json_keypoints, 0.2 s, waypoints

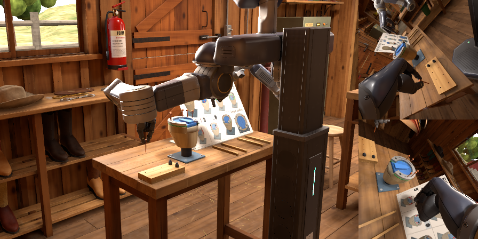R 404 -163 1013, 14 0 -99, 71 70 10, 0, tips 21 44 80, 18 48 125, 7 44 74, -10 40 66, -22 39 60. L 365 263 952, 14 -7 -99, 2 100 -6, 0, tips 15 -37 125, 16 -55 126, 7 -45 65, -10 -42 58, -22 -41 52. Base. Camera -748 1137 1394, 71 -66 -25, -69 -73 -1
{"right": {"points": [387.7, -163.0, 1131.7, 397.1, -170.4, 1011.8, 411.4, -156.5, 1013.8], "thumb": [21.2, 44.3, 80.2], "index": [17.6, 48.3, 124.7], "middle": [6.6, 44.0, 74.0], "ring": [-10.3, 40.0, 66.4], "little": [-22.4, 38.8, 59.5]}, "left": {"points": [348.3, 270.5, 1070.7, 365.4, 272.5, 951.6, 365.1, 252.6, 952.9], "thumb": [14.9, -37.2, 124.5], "index": [16.0, -55.3, 125.9], "middle": [6.7, -44.7, 64.9], "ring": [-9.6, -41.6, 57.8], "little": [-21.5, -41.0, 52.3]}, "base": [0.0, 0.0, 0.000]}

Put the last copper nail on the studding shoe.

{"right": {"points": [388.2, -163.2, 1131.3, 397.6, -170.5, 1011.5, 411.8, -156.6, 1013.5], "thumb": [21.1, 44.2, 80.2], "index": [17.6, 48.1, 125.0], "middle": [6.6, 44.0, 73.9], "ring": [-10.4, 40.0, 66.3], "little": [-22.2, 38.8, 59.3]}, "left": {"points": [359.3, 229.7, 1111.2, 376.2, 231.4, 992.0, 375.8, 211.5, 993.3], "thumb": [16.1, -45.9, 121.4], "index": [17.1, -47.4, 123.4], "middle": [6.7, -44.4, 64.9], "ring": [-9.7, -41.7, 57.7], "little": [-21.3, -41.0, 52.2]}, "base": [-0.2, 0.0, 0.000]}
